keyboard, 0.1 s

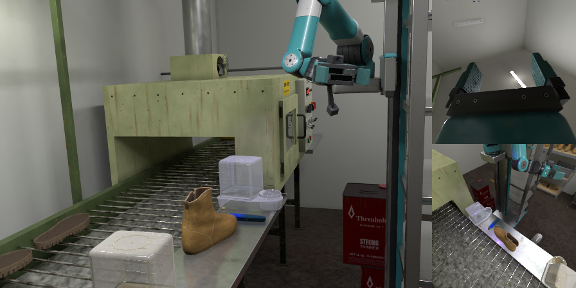R 314 29 1034, 11 7 -99, 99 11 12, 94. Camera 523, -1 17 98, 100 5 0

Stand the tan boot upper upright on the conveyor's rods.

> f9
